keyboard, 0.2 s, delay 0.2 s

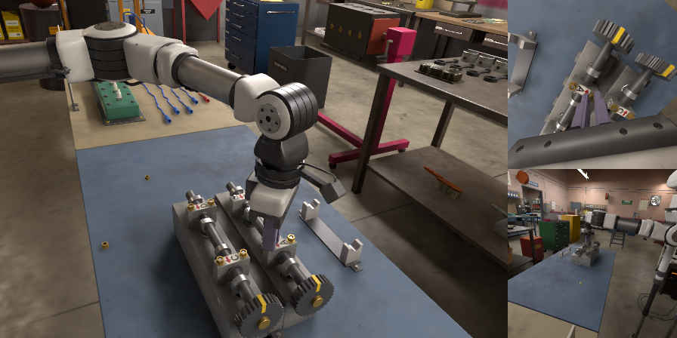R 53 403 440, 0 100 0, -34 0 -94, 9. Base. Camera 530, 3 52 85, 100 -6 0

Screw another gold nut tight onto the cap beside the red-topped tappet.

> z15
